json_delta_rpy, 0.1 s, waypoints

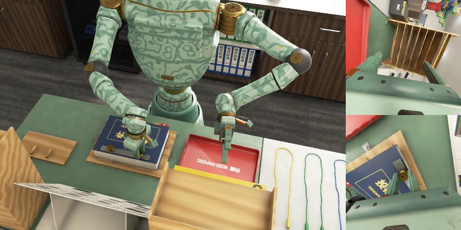R 551 -18 86, -1 -1 -100, 96 -29 -1, 25. L 545 303 170, 97 11 -21, 21 1 98, 110. Base. Camera 1249 269 1147, -65 -14 -75, -22 98 0

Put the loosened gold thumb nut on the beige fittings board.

{"right": {"position": {"x": -0.3, "y": -1.2, "z": 10.0}, "rotation": {"roll": 0.0, "pitch": 0.1, "yaw": -0.2}, "grip": 0.00}, "left": {"position": {"x": 0.2, "y": 0.0, "z": -0.6}, "rotation": {"roll": -0.1, "pitch": 0.0, "yaw": 0.0}}, "base": {"forward": -0.1, "left": -0.2, "turn_left": 0.0}}
